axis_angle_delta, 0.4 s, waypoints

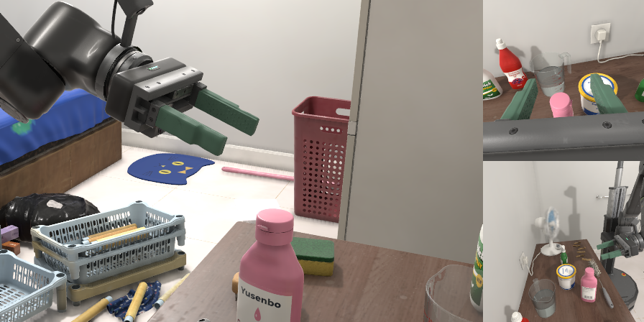R 509 -385 294, -11 -95 -30, -99 12 -2, 66. Camera -137 -612 496, 90 30 -32, 33 -94 5

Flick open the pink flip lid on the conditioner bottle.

position: 2.3 -0.8 -4.6; rotation: -0.52 -0.46 -0.73 15.2
